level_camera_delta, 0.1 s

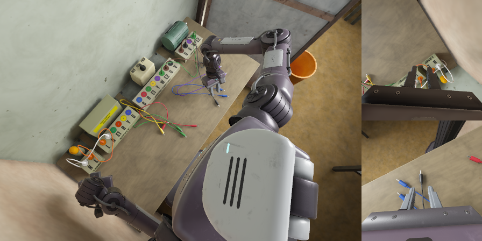R 235 1044 435, 23 89 -39, -86 0 -51, 30. L -284 888 -25, -17 98 12, -97 -15 -17, 24. Base. Camera 1939, 4 97 25, 100 -5 0

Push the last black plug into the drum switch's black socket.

R505508493500500500500 L500500500 B500500500
